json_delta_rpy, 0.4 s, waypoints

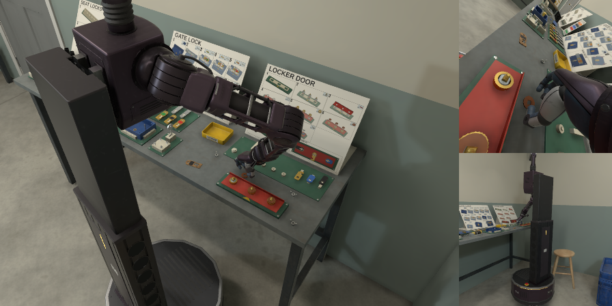R 367 -108 816, 0 1 -100, 5 100 1, 20, tips 14 17 90, 14 62 92, 5 36 62, -9 34 55, -18 32 50. Base. Camera -311 -772 1803, 49 54 -68, 74 -67 0

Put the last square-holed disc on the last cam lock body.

{"arm": {"position": {"x": 0.3, "y": -0.5, "z": -18.7}, "rotation": {"roll": -0.4, "pitch": 0.3, "yaw": -0.1}, "thumb": {"thumb_x": 0.0, "thumb_y": -0.2, "thumb_z": 0.0}, "index": {"index_x": -0.3, "index_y": 0.0, "index_z": -0.1}, "middle": {"middle_x": 0.0, "middle_y": 0.0, "middle_z": 0.1}, "ring": {"ring_x": -0.1, "ring_y": 0.0, "ring_z": 0.1}, "little": {"little_x": 0.2, "little_y": 0.0, "little_z": 0.0}}, "base": {"forward": 0.1, "left": -0.1, "turn_left": 0.0}}
